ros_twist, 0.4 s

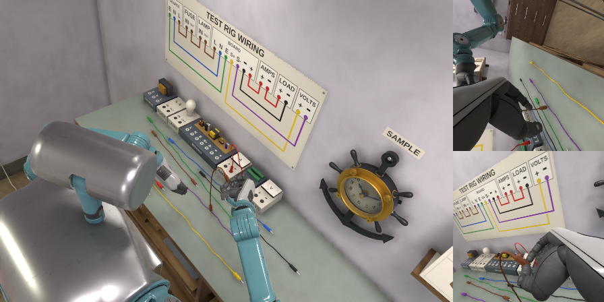R 491 14 254, 3 87 -50, 100 0 5, 1, tips 18 34 106, 19 56 108, 6 45 64. L 416 153 136, 56 0 -83, 0 100 0, 16, tips 15 -25 125, 15 -69 125, 6 -43 74. Base. Camera -49 -419 1136, 52 44 -73, 74 -65 13

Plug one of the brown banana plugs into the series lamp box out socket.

right_twist: {linear: {x: 0.000, y: 0.000, z: 0.000}, angular: {x: 0.00, y: 0.00, z: 0.00}}
right_gripper: {position: 0.000}
right_thumb: {thumb_x: 0.000, thumb_y: 0.000, thumb_z: 0.000}
right_index: {index_x: 0.000, index_y: 0.000, index_z: 0.000}
right_middle: {middle_x: 0.000, middle_y: 0.000, middle_z: 0.000}
left_twist: {linear: {x: 0.036, y: -0.053, z: -0.044}, angular: {x: -0.11, y: -0.05, z: 0.00}}
left_gripper: {position: 0.006}
left_thumb: {thumb_x: 0.000, thumb_y: -0.015, thumb_z: -0.003}
left_index: {index_x: 0.001, index_y: 0.009, index_z: -0.001}
left_middle: {middle_x: 0.000, middle_y: 0.000, middle_z: 0.000}
cmd_vel: {linear: {x: 0.000, y: 0.000}, angular: {z: 0.000}}
